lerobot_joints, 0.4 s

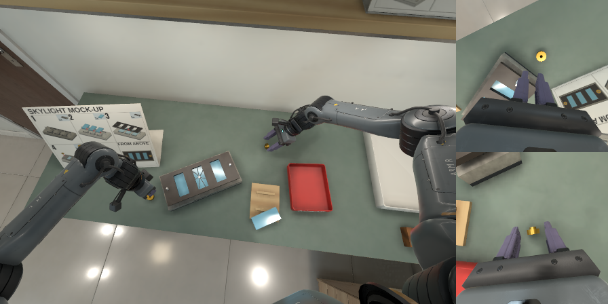R joints 67 52 -109 70 -33 26 -145, 508 -333 47, 10 52 -85, 98 -19 0, 50. L joints 61 36 -78 90 -84 -23 81, 468 196 118, 0 0 -100, 86 52 0, 18. Torso joints 534. Base. Camera 215 -21 844, 37 -14 -92, -36 -93 0
{"right_j1.pos": 67.3, "right_j2.pos": 52.2, "right_j3.pos": -109.0, "right_j4.pos": 69.6, "right_j5.pos": -33.2, "right_j6.pos": 26.2, "right_j7.pos": -145.4, "right_grip.pos": 53, "left_j1.pos": 60.8, "left_j2.pos": 36.0, "left_j3.pos": -78.1, "left_j4.pos": 89.8, "left_j5.pos": -83.7, "left_j6.pos": -23.3, "left_j7.pos": 81.3, "left_grip.pos": 19, "t1.pos": 534.5, "forward.pos": 0.0, "left.pos": 0.0, "turn_left.pos": 0.0}

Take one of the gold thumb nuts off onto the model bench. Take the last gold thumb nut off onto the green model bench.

{"right_j1.pos": 59.1, "right_j2.pos": 51.6, "right_j3.pos": -104.6, "right_j4.pos": 59.2, "right_j5.pos": -23.6, "right_j6.pos": 45.5, "right_j7.pos": -147.7, "right_grip.pos": 53, "left_j1.pos": 60.8, "left_j2.pos": 36.0, "left_j3.pos": -78.1, "left_j4.pos": 89.8, "left_j5.pos": -83.8, "left_j6.pos": -23.3, "left_j7.pos": 81.3, "left_grip.pos": 19, "t1.pos": 534.5, "forward.pos": 0.1, "left.pos": 0.2, "turn_left.pos": 0.0}
